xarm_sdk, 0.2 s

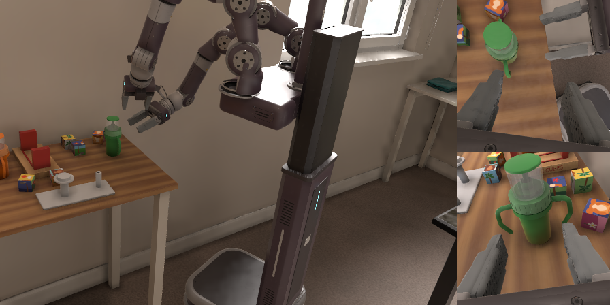R 476 195 101, 30 86 -40, 94 -33 1, 61. L 405 277 226, 41 -28 -87, -60 -80 -2, 64. Base. Camera -596 1341 804, 45 -77 -45, -83 -55 12
right.set_servo_cartesian([475.9, 195.0, 101.2, 178.9, -66.3, 71.9])
right.set_gripper_position(556)
left.set_servo_cartesian([405.4, 277.2, 225.9, -178.9, -29.7, -37.1])
left.set_gripper_position(582)
base.move(0.0, 0.0, 0.0)

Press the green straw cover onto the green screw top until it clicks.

right.set_servo_cartesian([473.0, 187.5, 117.3, 179.6, -66.3, 71.5])
left.set_servo_cartesian([387.3, 272.5, 235.1, -179.5, -29.5, -37.0])
base.move(0.2, 0.0, 0.0)
